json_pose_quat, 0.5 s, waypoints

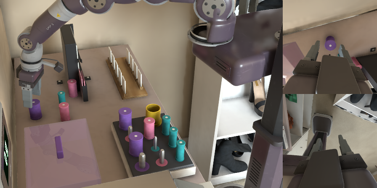R 259 -114 1076, -1 0 -100, 34 -94 0, 56. L 379 662 863, 7 11 -99, 82 -57 -1, 66. Base. Camera -773 819 1616, 75 -37 -56, -44 -90 0
{"right": {"position": [0.259, -0.114, 1.076], "rotation": [0.000, 0.985, 0.174, -0.005], "gripper": 0.056}, "left": {"position": [0.379, 0.662, 0.863], "rotation": [0.034, -0.884, -0.463, -0.058], "gripper": 0.066}, "base": [0.000, 0.000, 0.000]}

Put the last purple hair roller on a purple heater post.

{"right": {"rotation": [0.000, 0.985, 0.174, -0.006]}, "left": {"position": [0.381, 0.661, 0.829], "rotation": [0.035, -0.884, -0.462, -0.059]}}
